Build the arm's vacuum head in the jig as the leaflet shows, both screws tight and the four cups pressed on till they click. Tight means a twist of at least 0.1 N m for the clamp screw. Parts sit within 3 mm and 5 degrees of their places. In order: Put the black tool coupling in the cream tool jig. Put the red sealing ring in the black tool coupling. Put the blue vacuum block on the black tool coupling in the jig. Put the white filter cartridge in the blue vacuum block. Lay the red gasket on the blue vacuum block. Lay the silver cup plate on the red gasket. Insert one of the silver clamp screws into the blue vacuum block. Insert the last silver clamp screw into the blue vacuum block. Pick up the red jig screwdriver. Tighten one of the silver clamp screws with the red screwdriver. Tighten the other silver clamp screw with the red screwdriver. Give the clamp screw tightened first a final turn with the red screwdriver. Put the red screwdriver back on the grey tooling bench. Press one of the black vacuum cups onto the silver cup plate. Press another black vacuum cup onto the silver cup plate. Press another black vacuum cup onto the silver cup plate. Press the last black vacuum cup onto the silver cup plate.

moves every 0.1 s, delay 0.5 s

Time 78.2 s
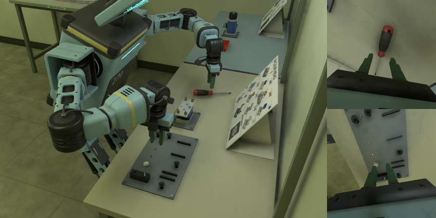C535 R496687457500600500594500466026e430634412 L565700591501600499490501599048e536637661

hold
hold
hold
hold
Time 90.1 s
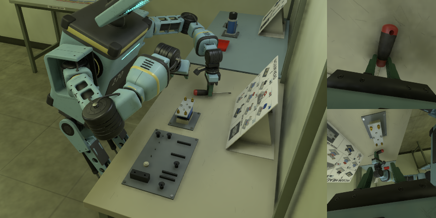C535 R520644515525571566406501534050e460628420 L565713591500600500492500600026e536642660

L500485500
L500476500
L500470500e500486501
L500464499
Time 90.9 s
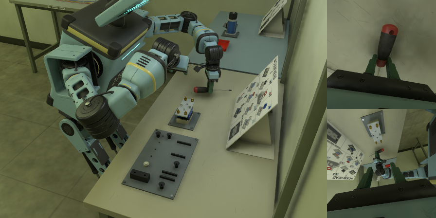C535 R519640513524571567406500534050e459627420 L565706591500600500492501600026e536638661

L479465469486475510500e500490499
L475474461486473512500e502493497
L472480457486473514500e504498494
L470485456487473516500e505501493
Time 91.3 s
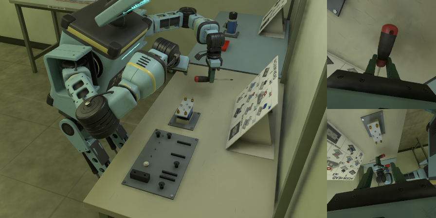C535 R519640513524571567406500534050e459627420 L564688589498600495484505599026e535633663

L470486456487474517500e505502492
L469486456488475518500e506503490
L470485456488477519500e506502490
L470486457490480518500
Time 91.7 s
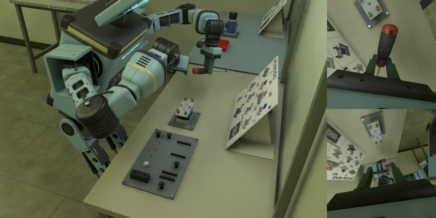C535 R519640513524571567406500534050e459627420 L555674574490596473447518583026e536630661

L470487457492484516500
L472488460495491510500
L475489464498496504500e513491469
L481492472e510488472
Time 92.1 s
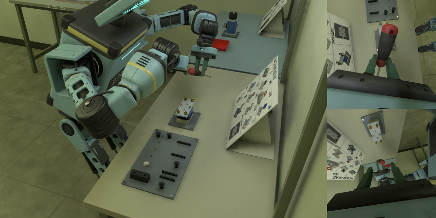C535 R519640513524571567406500534050e459627420 L542667555482585450416513553026e539631657

L487495481
L493497491
L498499498
hold
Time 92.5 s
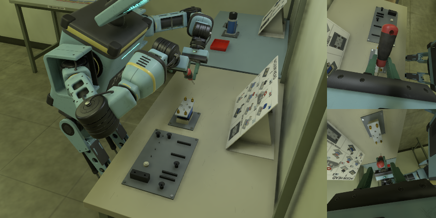C535 R519640513524571567406500534050e459627420 L530662537477575438406500535026e544629645

hold
hold
hold
hold
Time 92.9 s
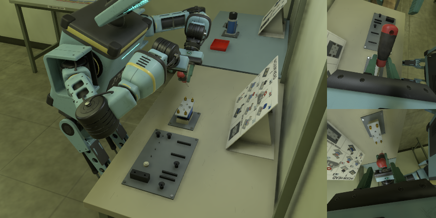C535 R519640513524571567406500534050e459627420 L525660530477575438406500534026e546627640

R503505505500500500496
R505511512
R508519519
R509524524
R508524523501500501500
R507520519
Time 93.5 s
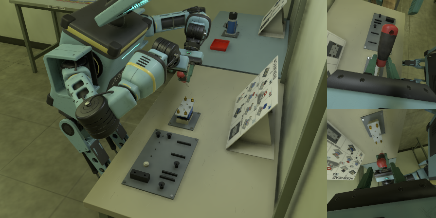C535 R519640513524570567406500534050e460627420 L525660530477575438406500534026e546627640

R505515513500500500500
R503509508
R502504504
hold
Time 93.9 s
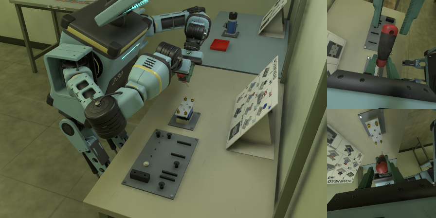C535 R522649522524571567406500534046e467631424 L525660530477575438406500534026e546627640

hold
R500500500500500500460
R500500500500500500460
R500500500500500500460
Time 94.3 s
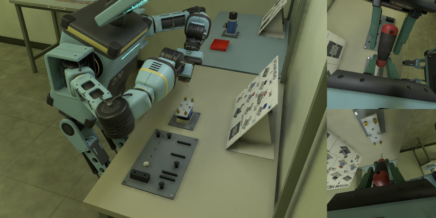C535 R524655527524571567406499534046e471632426 L525660530477575438406500534026e546627640

R500500500500500500467
hold
hold
hold
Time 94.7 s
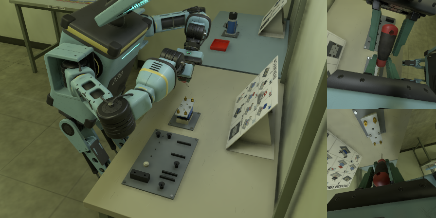C535 R524655527524570567406499534034e471632426 L525660530477575438406500534026e546627640

hold
L500500500500500500520
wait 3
L501497503
L503490508
L506483517
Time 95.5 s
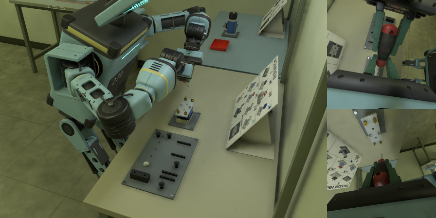C535 R524655527524571567406499534033e471632426 L525660530477575438406500534041e546627640

L510479527
R500500500498496497500 L513483535
R501500501494490491500 L516491541
R502500502490481483500 L518498544e478505541
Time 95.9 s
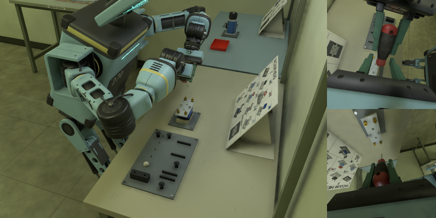C535 R524655527524571567406499534033e471632426 L526658532477575438406500534046e546627642

R502500502485471476500 L518500545e476506539
R502501502482465473500e512494508 L517500543e475506535
R502501502481461471500 L517501541e476505531
R503500503481459472500 L514500534500501500500
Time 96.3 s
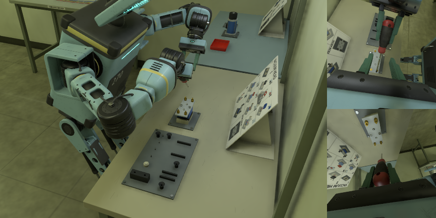C535 R524655527523572566404506527033e472632427 L531651546478575438406500534046e540627655

R503501503482459473500 L510500525
R503501502483458474500 L506500514500500500500
R502501502483457475500e512495511 L502500505
R503501502483456476500
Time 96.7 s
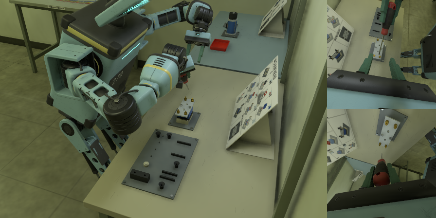C535 R525655528521578559414544472033e476630430 L538651565478575438406500534046e528629671

R503501502483455477500
R503501502484454478500
R502500502485454480500e510494511
R502500502485454481500
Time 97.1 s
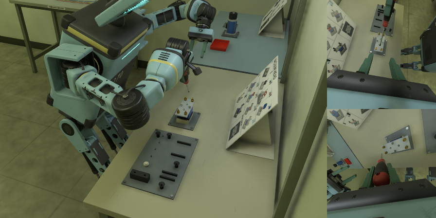C535 R527656529517585550471553420033e482629435 L541651573477575438406500534046e524630675

R502501503485453482500
R503501503486452483500 L500501500
R503500502487451485500
R503500502487451486500e509494513
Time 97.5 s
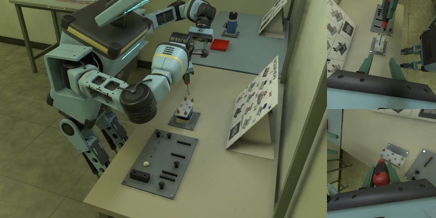C535 R528656530514590541546531416033e487628441 L541651573477575438406500534046e524630675

R502500502487450487500
R502500502488450489500
R503501502489449490500
R503500502489449491500e508497513
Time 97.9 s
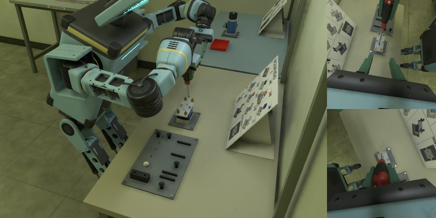C535 R529656531510595531594500467033e492627447 L541651573477575438406500534046e524630675

R502500502489448493500
R502500502490448494500
R502500502491448496500e507496514
R503500502492449497500e504486512
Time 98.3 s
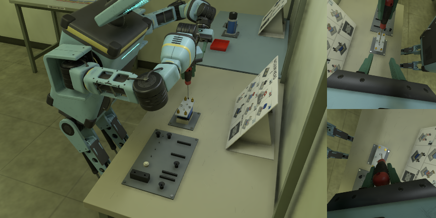C535 R530656532507598520589485543033e496625453 L541651573477575438406500534046e524630675

R503499503493451498500e504483514
R504499504494460499500
R506500507496473500500e505494514
R506500506498486500500e503493510
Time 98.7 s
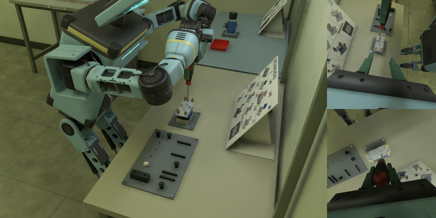C535 R531656533503600509531491595033e499624460 L541651573477575438406500534046e524630675

Re501494505
hold
hold
R500500500
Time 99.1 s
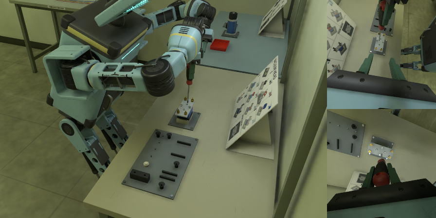C535 R533656535500600501472500596033e501619466 L541651573477575438406500534046e524630675

hold
hold
hold
R501501496
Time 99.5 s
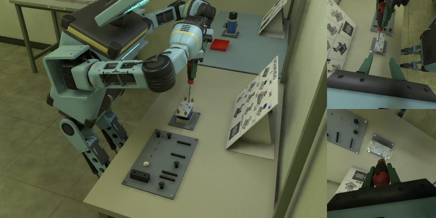C535 R534656535500600500468500595033e501618467 L541651573477575438406500534046e524630675

R503503492
R503505491500500501500
R502506493
R501506496
R500507499
R500507500
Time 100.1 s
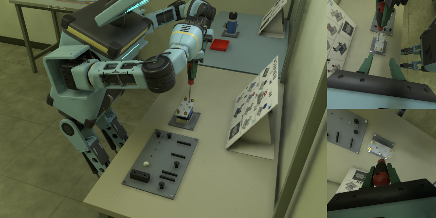C535 R534657534500600500469500595033e501618465 L541651573477575438406500534046e524630675

R500506500500504500500e499497499
R500507500500524501500e496485498
R499507500500547501500e496485498
R499507500499558501500e497492498
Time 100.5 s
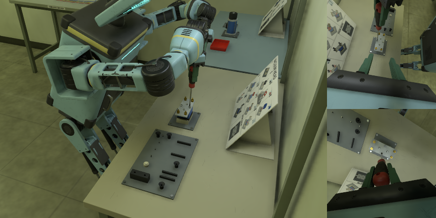C535 R535659532500600500468500595033e500620464 L541651573477575438406500534046e524630675

R499507500500560502500e498494499
R499507500500559502500e497493498
R499506500500559501500e498493500
R499506501500557501500e498493500
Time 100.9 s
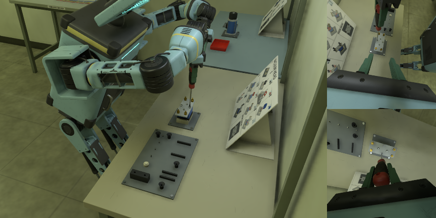C535 R535659532500600500504500600033e499615463 L541651573477575438406500534046e524630675

R499506501500554502500e499497500
R500506501500555502500
R500506501500557501500
R500506502500559501500
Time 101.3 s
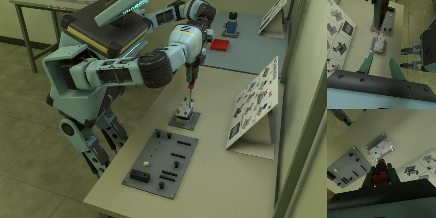C535 R534660532500600500580500560033e498611463 L541651573477575438406500534046e524630675

R500506502500560501500e497490502
R500506502501560501500e497488503
R501506502501560501500e497489503
R501506502501560501500e497489504
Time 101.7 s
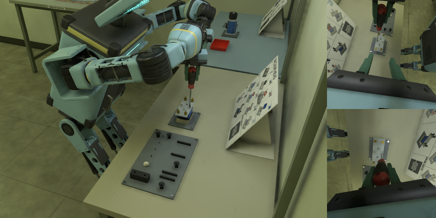C535 R534660532500600499598500480033e497608464 L541651573477575438406500534046e524630675

R502506502501560501500e497490504
R502506502501559501500e497489505
R502506502501559501500e496488505
R502506501501560501500e495486506
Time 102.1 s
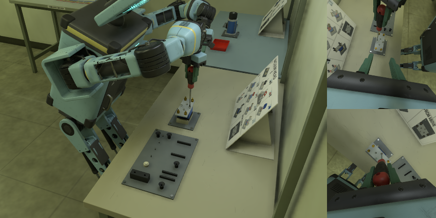C535 R534660532500600499546499411033e496603465 L541651573477575438406500535046e524630675

R502506501500560500500
R501506501500560500500
R502506500500559500500e494486507
R502506500501542500500e496490506
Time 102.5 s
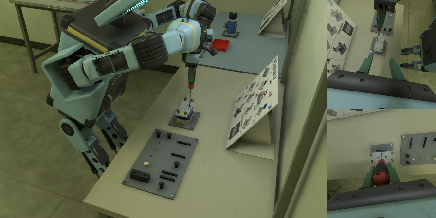C535 R534660533499600499460499409033e494597468 L541651573477575438406500534046e524630675

R501506501501518500500e499496503
hold
hold
R501501501501496500500
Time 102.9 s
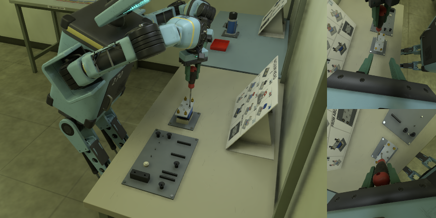C535 R535660532499600499403499475033e491590471 L541651573477575438406500534046e524630675

R501497501501488499500
R500496501501469499500
R499496500501451499500e505512493
R499499500500444499500e505514492
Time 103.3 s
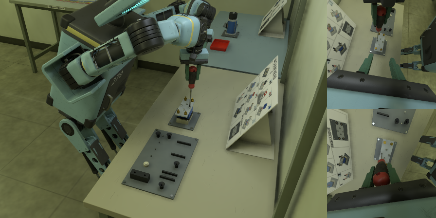C535 R535660532499600499400499490033e490589472 L541651573477575438406500534046e524630675

R499500500500442499500
R499500500500442499500e506516493
R499501499500442499500
R499500499500442499500e504514494
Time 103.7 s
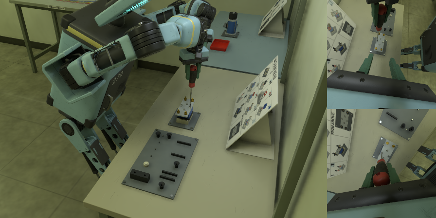C535 R535659533500600500414500448033e492592469 L541651573477575438406500534046e524630675

R499500499500442499500
R499500499500442498500e503512495
R499500499500441499500
R500500499500442499500e504510499
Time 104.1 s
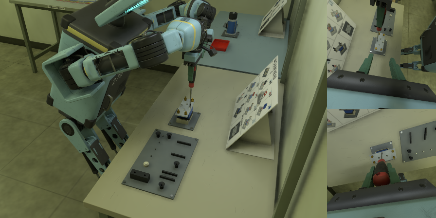C535 R534659533500600500485500401033e494599466 L541651573477575438406500534046e524630675

R500500499500442499500
R500500499500442498500
R501502498500442499500e503513497
R501500499500442499500
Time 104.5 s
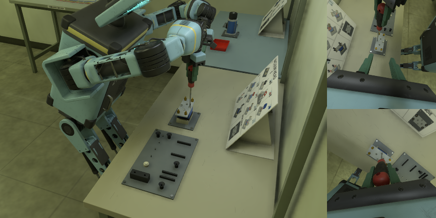C535 R534659532500600500567500426033e496605464 L541651573477575438406500534046e524630675

R501500500500442498500e503510500
R501500500500441498500
R501500499500441499500e502507500
R501501499500442499500
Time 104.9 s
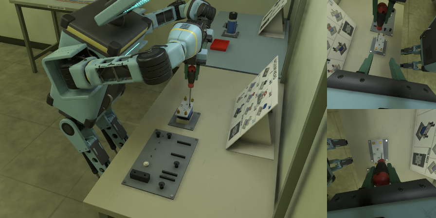C535 R534659532500600500600500504033e498610463 L541651573477575438406500534046e524630675

R501499500500442498500
R501500501500442498500e502507501
R501501501500446499500
R501505500500466500500
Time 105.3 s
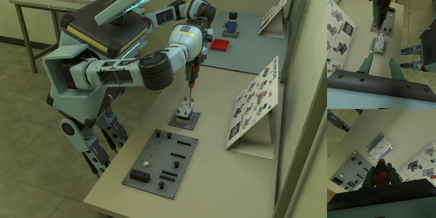C535 R534659532499600500560500580033e499614463 L541651573477575438406500534046e524630675

R500509500500492500500
R499508500500522500500
R499508499499545501500e498496498
R499507499500555502500e498492499
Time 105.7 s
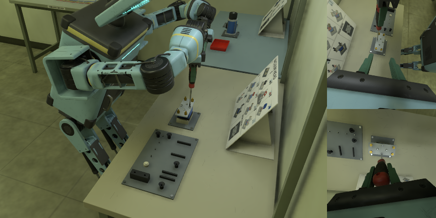C535 R535659532500600500478500598033e500618464 L541651573477575438406500534046e524630675

R499507499500558502500
R499507500500558502500
R499507500500557502500e498494499
R499507500500559502500e498492500
